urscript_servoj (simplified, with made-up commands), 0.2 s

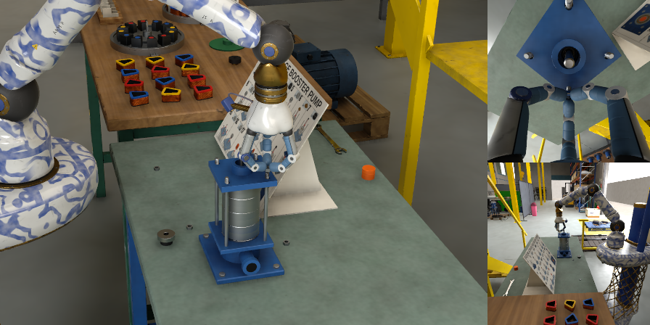R joints 42 33 0 85 0 62 -41, 445 -340 223, 0 1 -100, 100 0 0, 8, tips 0 -12 132, 11 5 132, -10 6 132. Torso joints 570. Base. Camera -295 -1477 958, 46 76 -47, 86 -51 2
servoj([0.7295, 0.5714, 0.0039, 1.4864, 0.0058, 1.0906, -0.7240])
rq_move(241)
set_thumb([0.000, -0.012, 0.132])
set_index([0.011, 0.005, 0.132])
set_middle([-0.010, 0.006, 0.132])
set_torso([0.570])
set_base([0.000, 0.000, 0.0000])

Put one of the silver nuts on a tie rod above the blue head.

servoj([0.7295, 0.5736, 0.0038, 1.4884, 0.0057, 1.0863, -0.7240])
rq_move(255)
set_thumb([0.000, -0.010, 0.130])
set_index([0.007, 0.004, 0.129])
set_middle([-0.007, 0.004, 0.129])
set_base([0.000, 0.000, 0.0001])
